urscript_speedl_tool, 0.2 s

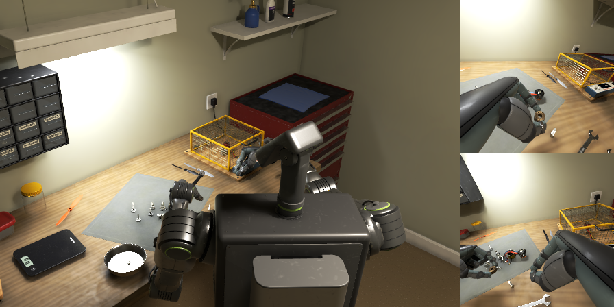R 68 1051 1674, -58 72 -38, -55 0 84, 0, tips 17 45 147, 22 59 149, 8 52 81, -12 49 72, -25 48 65. L -98 1114 1574, 49 74 45, 68 0 -73, 10, tips 18 -36 148, 18 -75 149, 8 -54 74, -12 -51 67, -26 -50 60. Camera 2075, 2 50 87, 100 -4 0

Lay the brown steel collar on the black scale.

speedl(in_tool([0.000, 0.000, 0.000, 0.00, 0.00, 0.00]), a=5) # right
rq_move(254) # right
set_thumb([0.000, 0.000, 0.000]) # right
set_index([0.000, 0.000, 0.000]) # right
set_middle([0.000, 0.000, 0.000]) # right
set_ring([0.000, 0.000, 0.000]) # right
set_little([0.000, 0.000, 0.000]) # right
speedl(in_tool([-0.128, -0.075, -0.168, 0.34, 0.01, -0.38]), a=5) # left
rq_move(255) # left
set_thumb([0.000, 0.000, 0.000]) # left
set_index([0.000, 0.000, 0.000]) # left
set_middle([0.000, 0.000, 0.000]) # left
set_ring([0.000, 0.000, 0.000]) # left
set_little([0.000, 0.000, 0.000]) # left
